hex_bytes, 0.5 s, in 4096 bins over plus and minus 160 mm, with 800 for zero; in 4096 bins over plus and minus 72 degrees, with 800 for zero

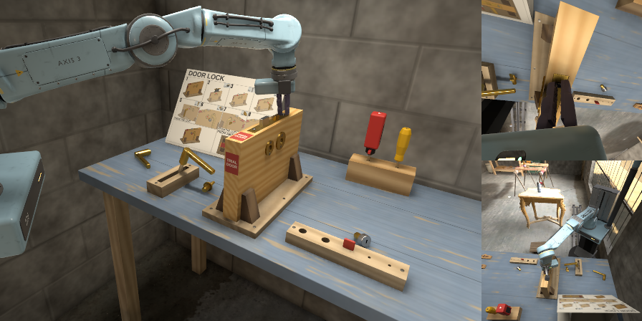R 134 246 871, 14 99 8, 99 -13 -10, 7. Base. Camera 486, 2 42 91, 100 -5 0

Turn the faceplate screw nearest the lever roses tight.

7DF7EF8027F8800DF3FEC800800800
